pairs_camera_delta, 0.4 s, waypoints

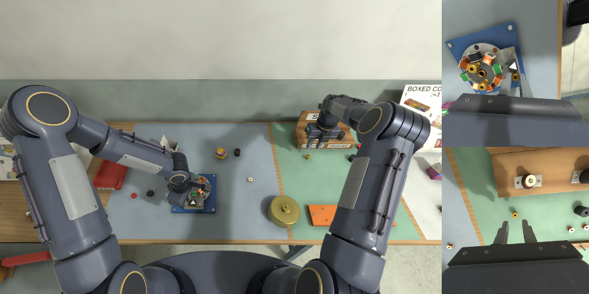R 388 -4 890, 0 62 79, 100 0 0, 29. L -127 195 770, -1 61 79, -33 75 -58, 16. Base. Head 0 52. Camera 1592, 0 -61 -79

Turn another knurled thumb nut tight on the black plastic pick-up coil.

R: position x=+0 y=+0 z=+0 | L: position x=+0 y=+0 z=+0 rotation rx=-0.5 ry=+32.9 rz=+42.2 grip=-8 | base forward=+0 left=+0 turn_left=+0.0
